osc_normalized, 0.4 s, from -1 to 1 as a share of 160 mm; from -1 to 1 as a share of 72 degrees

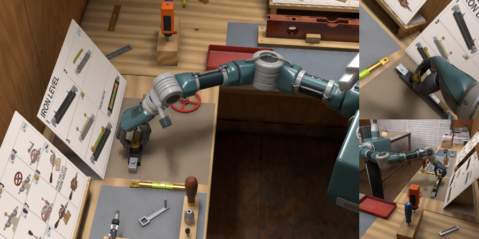R 685 132 61, 0 0 -100, 83 56 0, 27, tips 16 26 124, 24 69 125, 6 68 125, -10 40 62, -21 40 56. Base. Camera 29 1102 1426, 31 -60 -74, -89 -45 -1

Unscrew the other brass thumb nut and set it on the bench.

[-0.002, 0.008, 0.003, 0.000, -0.004, -0.521, 0.84, -0.010, 0.032, 0.006, 0.000, -0.041, 0.006, 0.000, -0.048, 0.001, 0.000, 0.000, 0.025, -0.002, -0.007, 0.024, 0.000, 0.000, 0.000]
